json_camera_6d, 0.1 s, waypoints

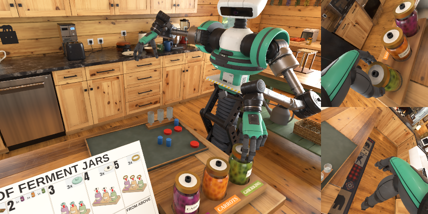R -73 -270 1128, -1 89 46, -89 21 -41, 96, tips 15 -12 123, 21 106 124, 4 106 125, -13 107 122, -28 104 102. L 292 152 729, -2 89 46, 14 -45 88, 69, tips 15 -5 124, 24 -89 125, 6 -89 125, -10 -40 66, -22 -40 59. Base. Camera 1547, 1 -89 -46
{"right": {"position": [-0.073, -0.270, 1.128], "rotation": [0.463, 0.414, -0.784, -0.886, 0.207, -0.414], "gripper": 0.096, "thumb": [0.015, -0.012, 0.123], "index": [0.021, 0.106, 0.124], "middle": [0.004, 0.106, 0.125], "ring": [-0.013, 0.107, 0.122], "little": [-0.028, 0.104, 0.102]}, "left": {"position": [0.292, 0.152, 0.729], "rotation": [-0.989, -0.080, 0.121, 0.144, -0.453, 0.880], "gripper": 0.069, "thumb": [0.015, -0.005, 0.124], "index": [0.024, -0.089, 0.125], "middle": [0.006, -0.089, 0.125], "ring": [-0.010, -0.040, 0.066], "little": [-0.022, -0.040, 0.059]}, "base": [0.000, 0.000, 0.000]}

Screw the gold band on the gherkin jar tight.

{"right": {"position": [-0.072, -0.270, 1.127], "rotation": [0.466, 0.411, -0.784, -0.885, 0.208, -0.418], "gripper": 0.096, "thumb": [0.015, -0.012, 0.123], "index": [0.021, 0.106, 0.124], "middle": [0.004, 0.106, 0.125], "ring": [-0.013, 0.107, 0.122], "little": [-0.028, 0.104, 0.102]}, "left": {"position": [0.292, 0.153, 0.730], "rotation": [-0.947, -0.160, 0.280, 0.322, -0.430, 0.843], "gripper": 0.053, "thumb": [0.016, -0.019, 0.124], "index": [0.023, -0.082, 0.125], "middle": [0.006, -0.082, 0.124], "ring": [-0.010, -0.041, 0.064], "little": [-0.021, -0.040, 0.057]}, "base": [0.000, 0.000, 0.001]}
